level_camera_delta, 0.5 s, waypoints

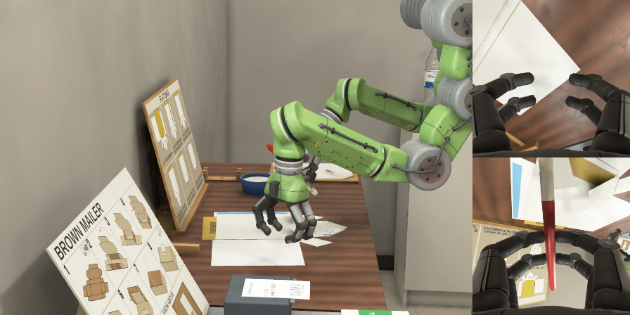R 124 489 1866, -65 71 -29, 41 0 -91, 8, tips 18 -13 130, 18 11 130, -18 11 130, -18 -12 130. L 100 566 1595, -5 100 4, 71 7 -70, 44, tips 18 30 130, 18 -30 130, -18 -30 130, -18 29 130. Base. Camera 617, 0 24 97, 100 0 0

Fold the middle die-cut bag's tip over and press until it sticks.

R478501542501510495492t500508496i500485491m500484491r500517490 L501500502500500500501t500500500i500500500m500500500r500500500 B500500500
